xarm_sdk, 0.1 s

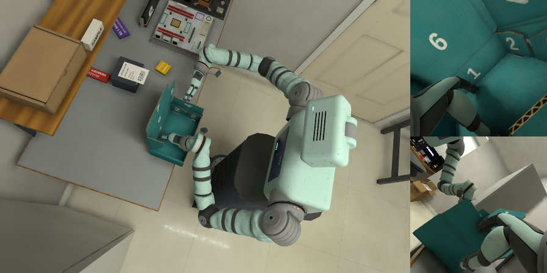R 483 -181 924, 16 61 -78, 5 78 62, 64, tips 13 1 105, 17 77 106, 3 78 105. L 479 4 833, 4 -6 -100, -100 4 -4, 81, tips 13 11 102, 18 -89 104, 4 -89 105. Base. Camera 451 331 1961, -8 -33 -94, -94 -29 19
right.set_servo_cartesian([483.3, -181.1, 924.2, 141.5, 5.7, 172.1])
right.set_gripper_position(674)
right.move_thumb(12.9, 0.8, 104.8)
right.move_index(17.4, 77.0, 105.6)
right.move_middle(2.9, 77.6, 104.9)
left.set_servo_cartesian([479.4, 3.8, 833.0, -177.7, -3.5, -92.2])
left.set_gripper_position(850)
left.move_thumb(12.9, 11.0, 102.2)
left.move_index(17.8, -88.6, 104.4)
left.move_middle(3.5, -89.5, 105.1)
base.move(0.0, 0.0, 0.0)

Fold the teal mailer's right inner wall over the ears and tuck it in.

right.set_servo_cartesian([485.9, -161.1, 923.8, 139.3, 6.1, 172.4])
right.set_gripper_position(685)
right.move_thumb(13.0, 0.9, 104.9)
right.move_index(17.5, 78.5, 105.2)
right.move_middle(2.8, 77.8, 104.8)
left.set_servo_cartesian([478.5, 3.7, 821.4, -178.8, -3.8, -92.2])
left.set_gripper_position(763)
left.move_thumb(13.5, 6.0, 103.2)
left.move_index(17.8, -89.0, 104.5)
left.move_middle(3.4, -77.2, 107.2)
base.move(0.0, -0.1, 0.0)
